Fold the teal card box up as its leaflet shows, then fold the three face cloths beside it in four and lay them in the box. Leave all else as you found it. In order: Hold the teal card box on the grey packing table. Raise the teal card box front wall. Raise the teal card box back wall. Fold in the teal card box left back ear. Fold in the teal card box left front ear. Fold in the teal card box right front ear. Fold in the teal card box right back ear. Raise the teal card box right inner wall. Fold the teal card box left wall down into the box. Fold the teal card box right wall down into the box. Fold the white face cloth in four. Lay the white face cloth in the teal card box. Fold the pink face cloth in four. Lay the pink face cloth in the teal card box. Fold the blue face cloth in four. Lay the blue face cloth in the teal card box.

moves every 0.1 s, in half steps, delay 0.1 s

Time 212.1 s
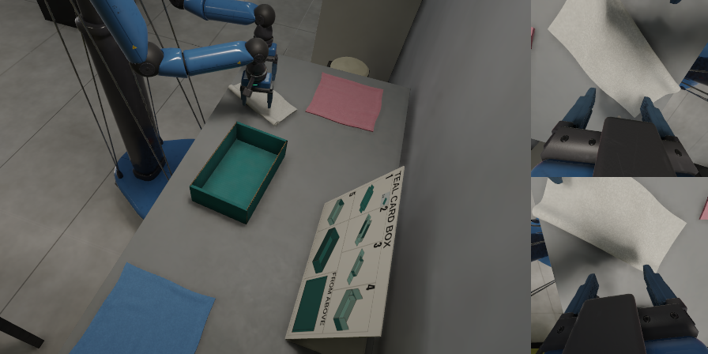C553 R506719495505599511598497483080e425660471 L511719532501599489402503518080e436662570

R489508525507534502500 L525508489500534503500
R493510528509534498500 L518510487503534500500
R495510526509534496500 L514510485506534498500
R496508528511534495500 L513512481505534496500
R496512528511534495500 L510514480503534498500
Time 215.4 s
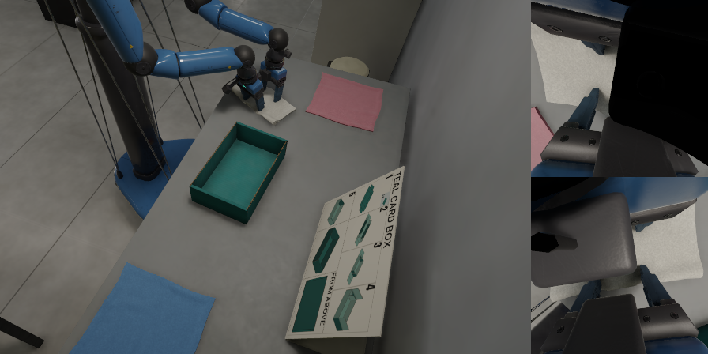C553 R504732510518597516568500426070e420661472 L519732524496600495433501574070e452661563

R499504498500500500490 L498506501500500500490
R499504498500500500490 L500504500500500500503
hold
hold
hold
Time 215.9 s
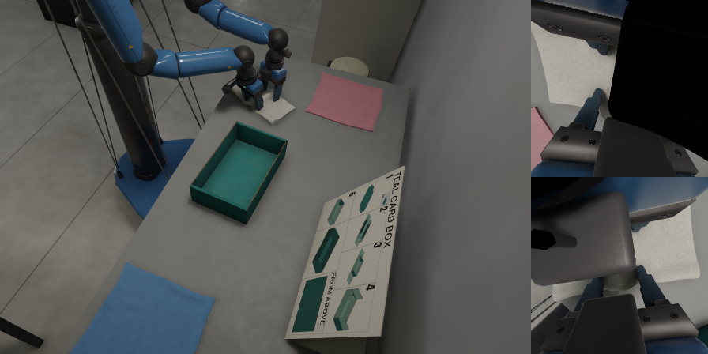C553 R504732510519597516568500426060e420661472 L519732524496600495432501574063e452661563

R497504500500500503503 L498506501
hold
R499504498500500500492 L498506501500500500490
L498506501500500500490
L498504501501500502490
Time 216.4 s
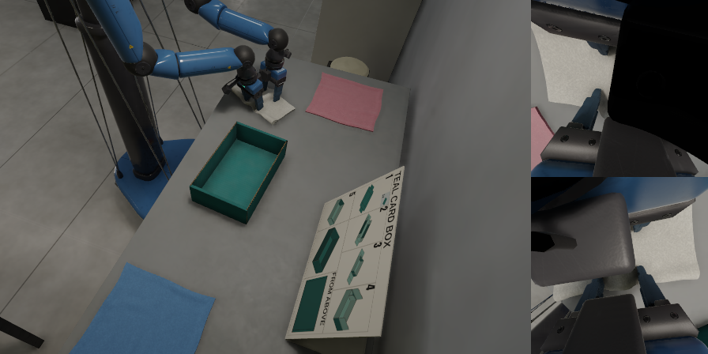C553 R504732510518597517567500426062e420661472 L519733523496600495432501574063e451661563

hold
hold
hold
R499504498498500501490 L498506501500500500490
R499504498498500501490 L498506501500500500490
R498504501500500500504
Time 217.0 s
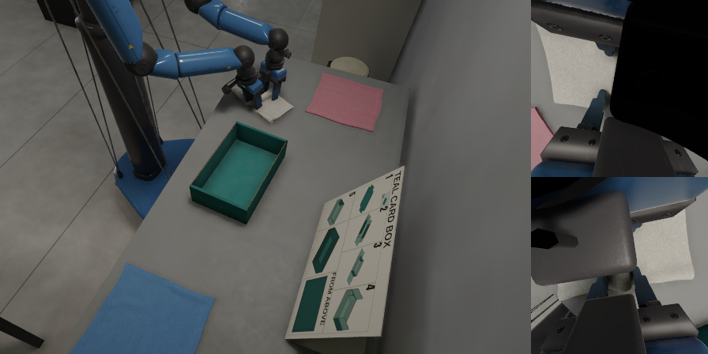C553 R504732510518597516567500426042e420661472 L519733523496600495432500574044e452661563

L501506502500500500503
R499504498
L498504501
hold
hold
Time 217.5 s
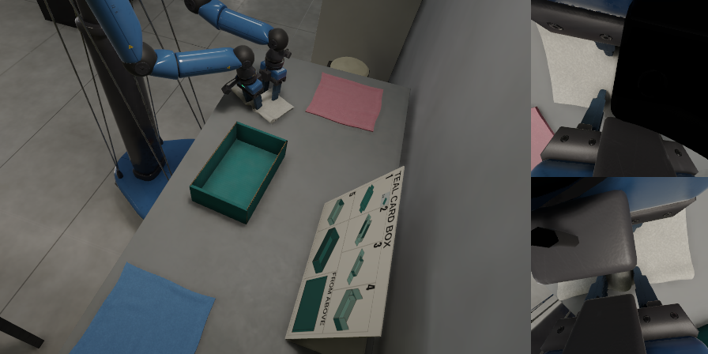C553 R504732510519597517567500426046e420661472 L519732523496600495432501574047e451661563

hold
hold
R499504498500500503490 L498506501501500502490
R499504498500500503490
R499504498498500501490
hold
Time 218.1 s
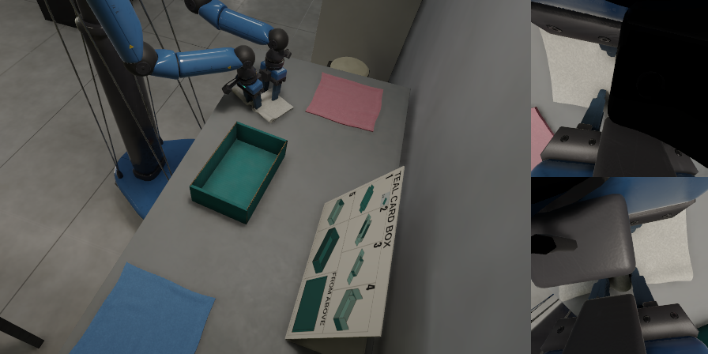C553 R504732510518597516567500426036e420661472 L519733523496600496432500574047e452661563

hold
hold
R500504500500500500490 L501506502498500501490
R500504500500500500490 L501506502498500501490
R497504500500498500503 L498504501
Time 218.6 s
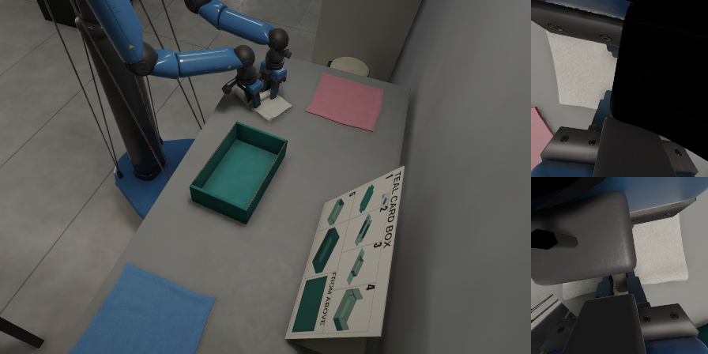C553 R504732510518597516567500426027e420661472 L519733523495600495432501574027e452661563

hold
R499504498500500503490 L498506501500500500490
L498506501500500500490
L498506501500500500490
R499504498500500500500
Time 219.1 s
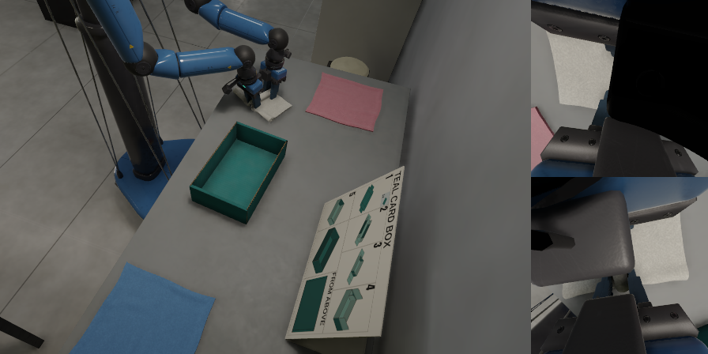C553 R504732510518597516568500426026e420661472 L519733523496600495432501574027e452661563

hold
hold
L498506501501500502500
hold
R499504498500500500490 L501506502500500500491
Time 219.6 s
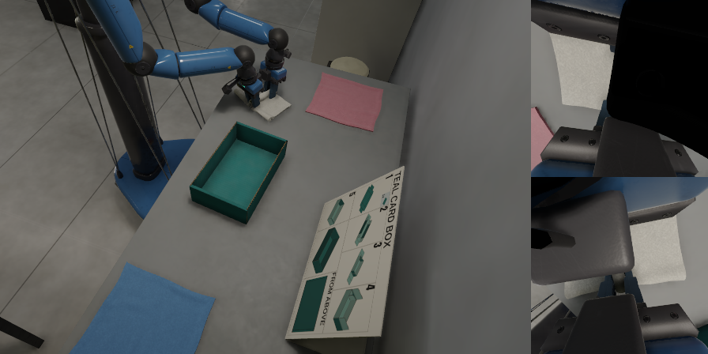C553 R504732510518597517568500426020e420661472 L519732523495600495432501574018e452661563

R499504498500500500490 L500506503500500500491
R499504498498500501490 L498506501500500500491
R499506498498500501493 L500506500501500502493
R497506500498500501493 L501506502501500502493
R497504500500500503493 L501506502500500500494
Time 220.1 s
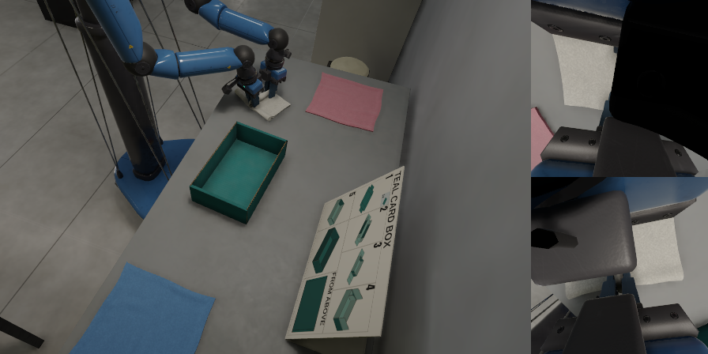C553 R504732510519597516568499426013e420661472 L519732523495600495433500574013e452661563

R499506498501500502494 L500506503500500500494
R499506498500500500495 L500506503500500500494
R499506498498500501495
R499506498498500501495
hold
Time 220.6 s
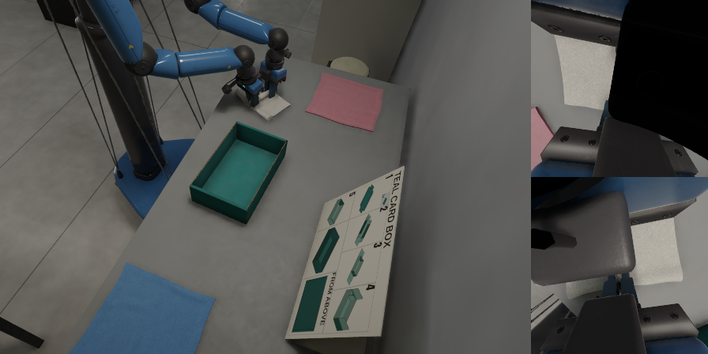C553 R504732510518597516568500426010e420661472 L519732523495600494433501574012e452661563

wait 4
R499478498 L500478503
R499448498 L500448503
R499434498497500500500 L501434502500500497500
R497434500 L500432500499500498500
R499434498496500498500 L500432500498500497500
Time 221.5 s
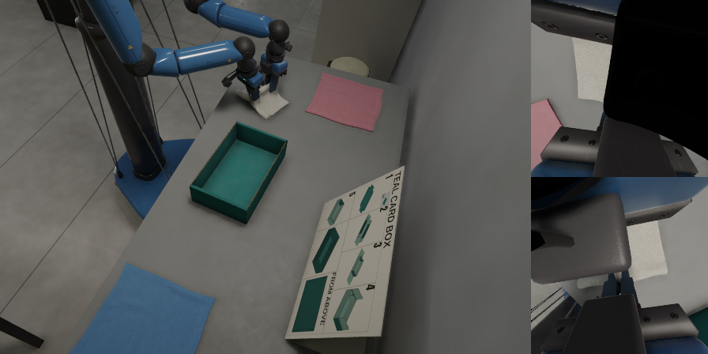C553 R504722510519597516568499426010e419661472 L519723524496600494432502574012e450662564

R501434494495498496500 L502434499496500495500
R505436489492496493500 L505436494494498495500
R510438483491496492500 L511434487491496492500
R512440479488494491500 L511436482490494490500
R511440472488494491500 L509440478490492490500
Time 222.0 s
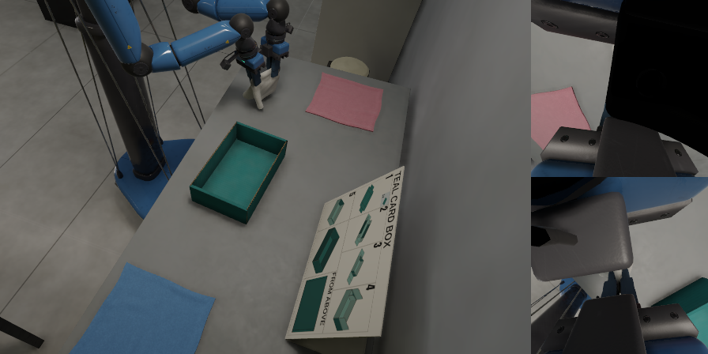C553 R505704508523597511569492428010e418661472 L520705522501599489432509572012e449662564

R510446463490492490500 L507444470491492492500
R508454454491492492500 L505450459493492490500
R506458448492492493500 L503456453494492492500
R507460445492492493500 L503460450494492492500
R506466444491492492500 L504464448494492492500
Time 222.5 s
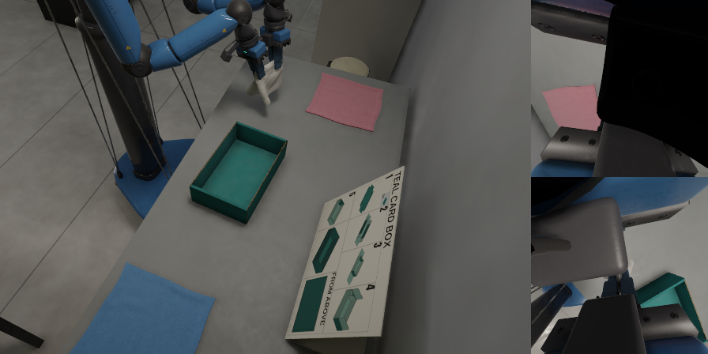C553 R508690498531595505573480434010e418661471 L521691512511598481428521566011e451662562

R505470442492492493500 L501468447495492494495
R502478439495492496500 L497476442496492495495
R498488437498492497500 L495486439498492497495
R497494435499492498500 L494494438499492498500
R497496432499490498500 L494494438499490498500
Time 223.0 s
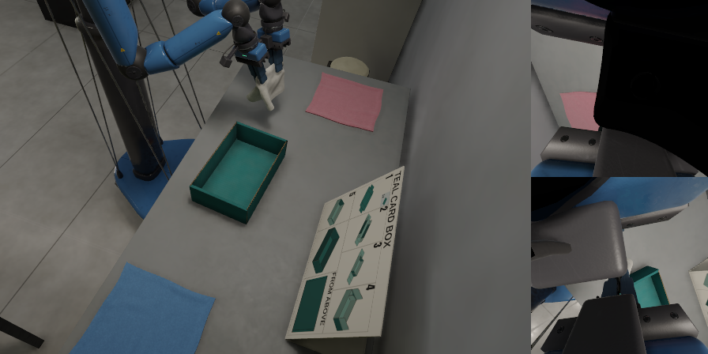C553 R508683481535594504576474441009e416662468 L521684497517596479424527560010e455660556

R497496432499490498500 L494494438499490498500
R499496434496492498500 L494496438499492498500
R497496435496492498500 L494496438499490498500
R497496435497492500500 L492496439497490500500
R499498434498492501500 L492498439498492501500
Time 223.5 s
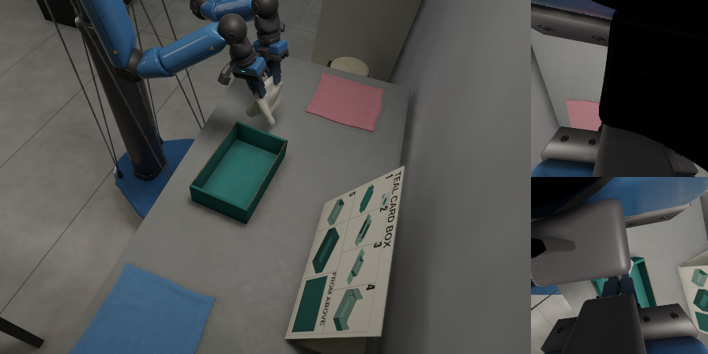C553 R508682463536593506581473447009e415662466 L519683480519596480420528553009e459658547

R499500434498492501500 L494498438500492500500
R499502434500494500500 L495500436500492500500
R499502434500494500500 L495502436501492502500
R497502432500492503500 L495502436501492502500
R497502432500492503500 L493502436501492502500
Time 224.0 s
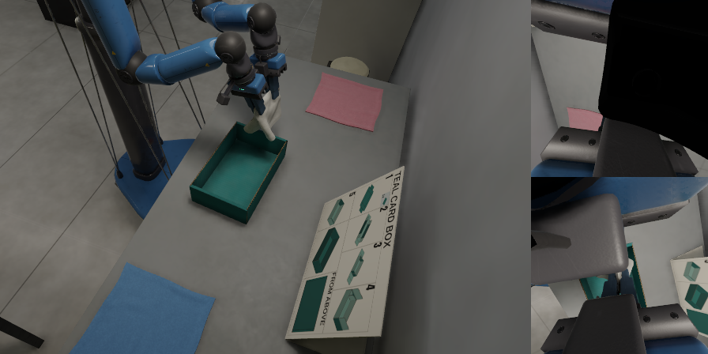C553 R507683445535593509584473453009e418661462 L517683462520596481416527548009e463654536

R497504435500494503500 L494502438501492502500
R497502435498494501500 L494502438500492500500
R499502434498492501500 L494502438498492501500
R498502440501494502500 L495502442500494503500
R497500462501496502500 L496500464501496502500
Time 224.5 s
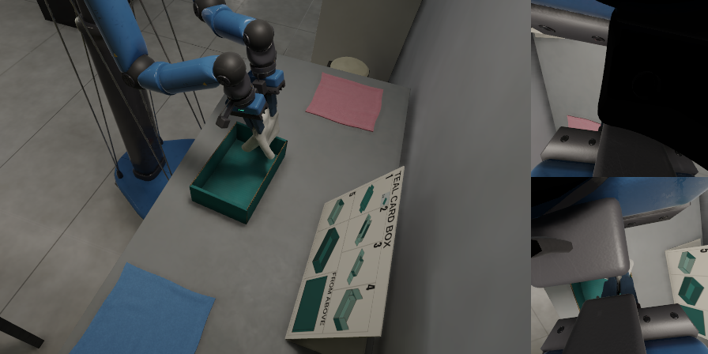C553 R506683427532594512587475458009e423660456 L515684445520597483413525542009e466646523

hold
R500500500
R500498503497500500500
hold
hold
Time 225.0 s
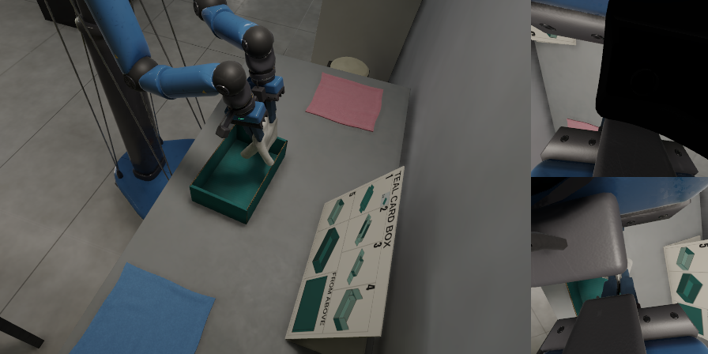C553 R506684422532594512588476459009e425659454 L514684440519597484412525541009e467644519

hold
hold
hold
hold
R523498491496498491500 L526498491496498491500
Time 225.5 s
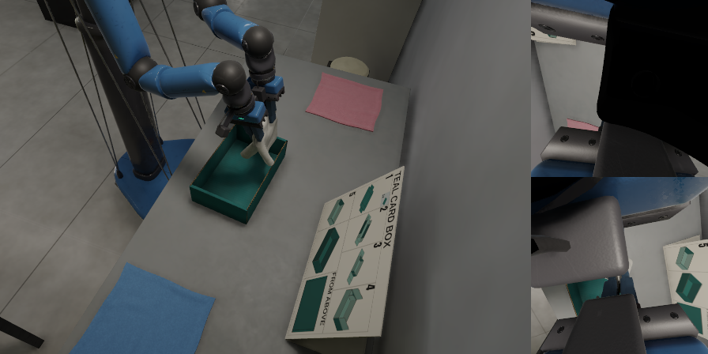C553 R506684422532594512588476459009e425659454 L514684440519597484412525541009e467644519

R547498480493498483500 L549498479491498482500
R557498473490500480500 L558498475490500480500
R557500473489500478500 L557500476490500480500
R554506475489500478500 L555506477491500477500
R551514478489500478500 L551512478489500475500
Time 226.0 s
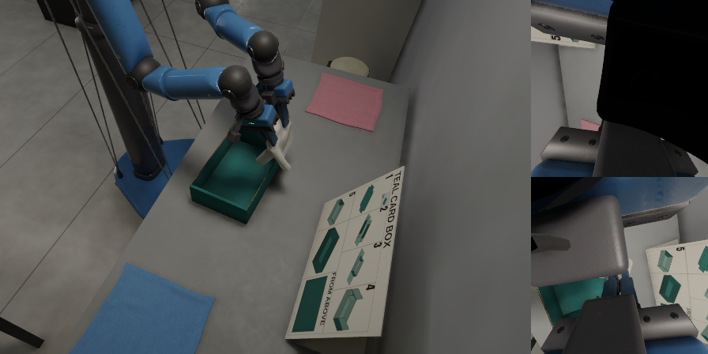C553 R517684417544590507584462462009e428658453 L526685435532592478416538539009e469642518

R541522482490500480500 L541522482490500480500
R529528486491500482500 L532528486491500484500
R516520491 L518520491495500489500
hold
hold
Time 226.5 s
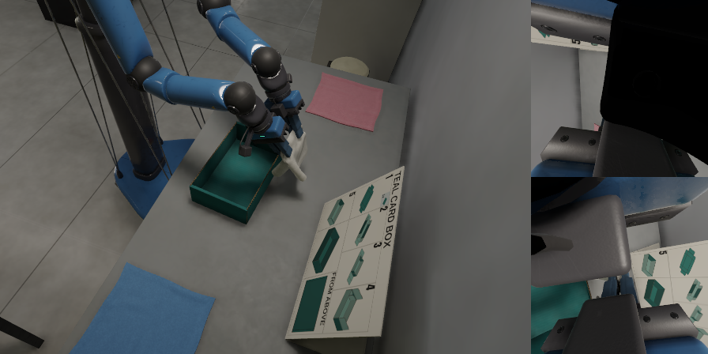C553 R527689412556583501577447465009e427658453 L535690430545585472423553536009e470641517

hold
hold
hold
R500500500
hold
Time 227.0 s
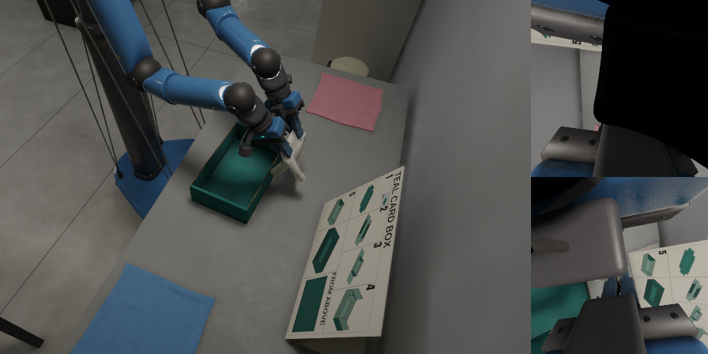C553 R527689412557582500577447465009e427658453 L535690430545584471423553536009e470641517

hold
hold
hold
hold
hold
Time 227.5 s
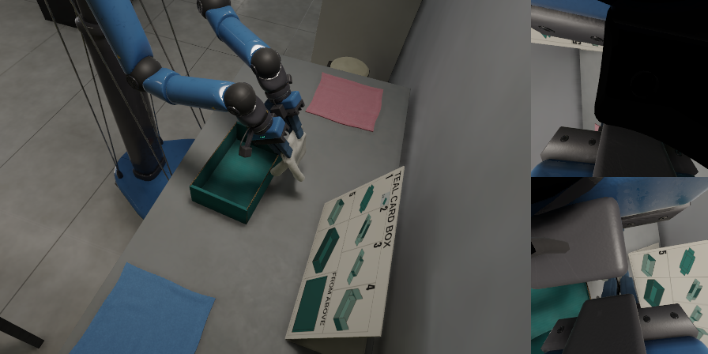C553 R527690412556583500577447465009e427658453 L535690430545584471423553536009e470641517

hold
hold
hold
hold
R500502500 L501502502
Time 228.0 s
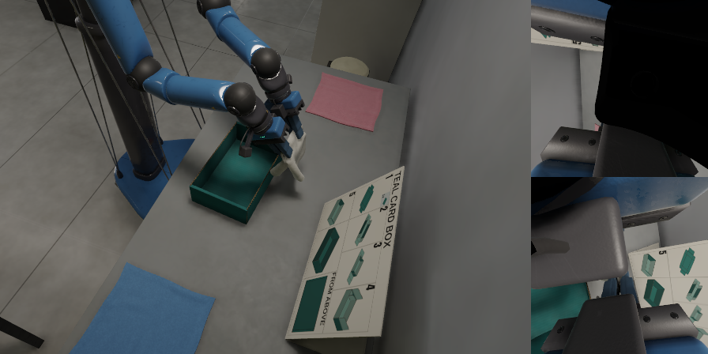C553 R527690412556583500577447465009e427658453 L535690430545584471423553536009e470641517

R500518500 L500518503
R498534501499500496500 L497534502498500497500
R491538504 L491540504
R483536507 L486538508
R477532509 L478532511
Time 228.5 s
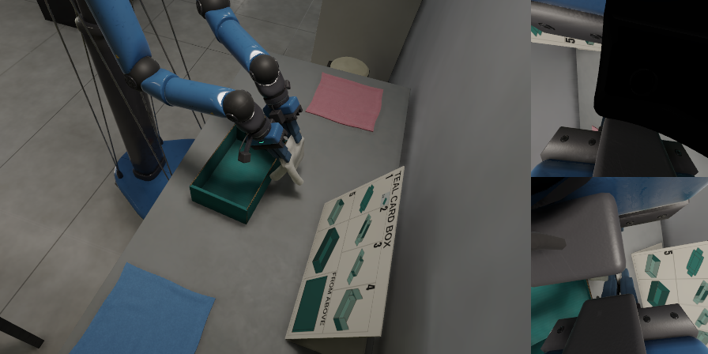C553 R526696413558582501577446465009e425659454 L535697431546584471424554536009e469642518

R471528511 L471528514
R466524515 L466524515500498500500
R465520516498500501500 L463520517501498502500
R460518517500500503500 L463518517501500502500
R460518517502500503500 L463518517502500503500
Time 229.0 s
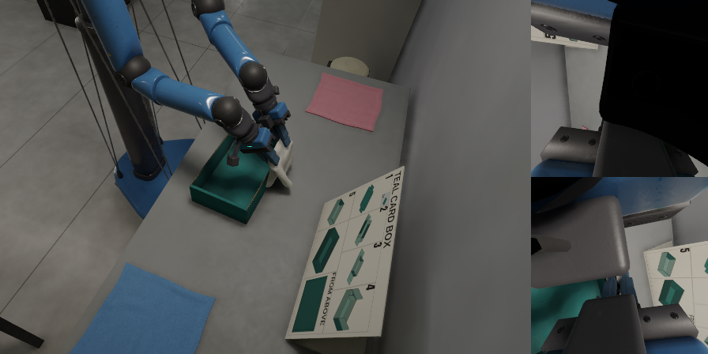C553 R518704416557582500577446465009e417661459 L527704434546584471423553535009e464647522

R463520517502500503500 L463520517502500503500
R465522516501500504500 L463522517502500503500
R465526516502500506500 L465526516502500506500
R466528515502500506500 L466528515502500506500
R466530515503500508500 L467530516502500506500
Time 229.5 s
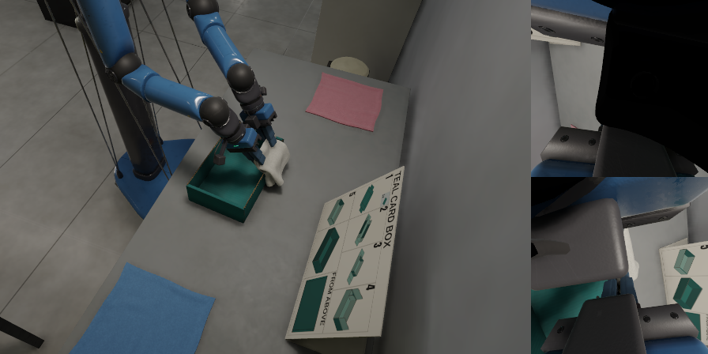C553 R508710421554584502579450464009e410662464 L517710439542587473421550536009e460651527

R469528513503500508500 L471528514502500506500
R480516507 L482516509504500505500
R494504502
L500500500
hold
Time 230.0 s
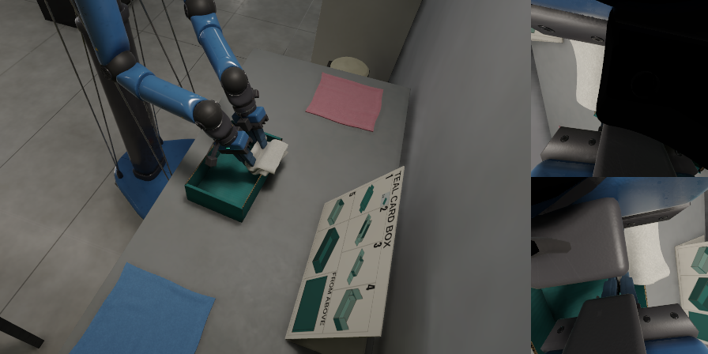C553 R502715424550586503581454463009e406662466 L511716442539589475419546538009e457652530

R500500500
hold
hold
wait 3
R497500500 L498500501
R486498505 L488498507
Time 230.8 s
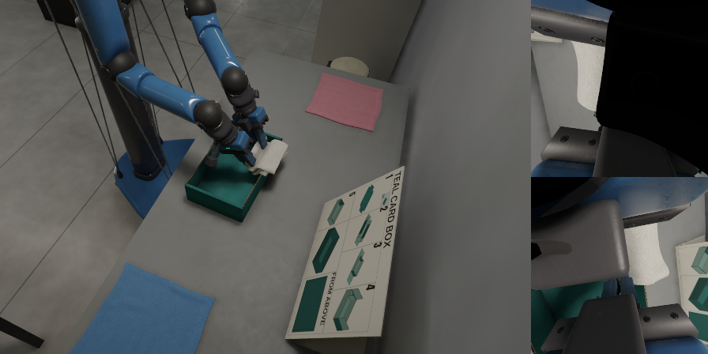C553 R502715424550586503581454463009e406662466 L511716442539589475419546538009e458652529

R477498512501500502500 L477498512501500502500
R471498514 L471500514
R472498513502500503500 L471500514501500504500
R472500513501500504500 L472500513
R471502511502500506500 L472502513502500506500
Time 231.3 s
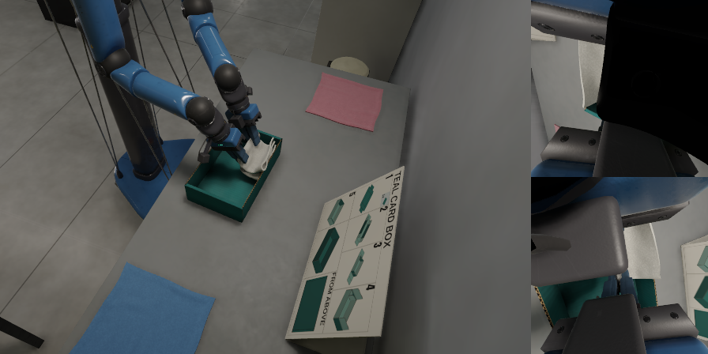C553 R496715427549587504582456463009e402662469 L504716445537590475419544538009e455654533

R471506511502500506500 L472506513504500505500
R474508512502500506500 L472508513504500505500
R472510513502500506500 L473510515503498508500
R474510512502500506500 L477510512503500508500
R485506506 L485506506
